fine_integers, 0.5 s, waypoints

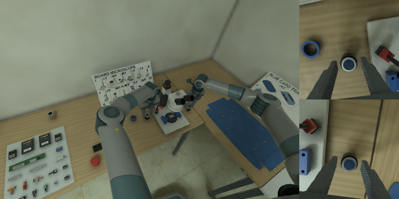R 718 -259 58, 0 0 -100, 17 -99 0, 53. L 718 64 58, 0 0 -100, 16 -99 0, 52. Base. Camera 190 273 909, 59 -24 -77, -28 -96 8
71776,-25933,5805,31273,2619,-19,5251,71831,6427,5822,-31310,-2538,44,5171,0,0,0

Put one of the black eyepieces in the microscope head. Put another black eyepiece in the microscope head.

71749,-25918,3703,31343,2615,27,5251,71838,6416,3777,-31312,-2525,1,5171,-4,0,-1
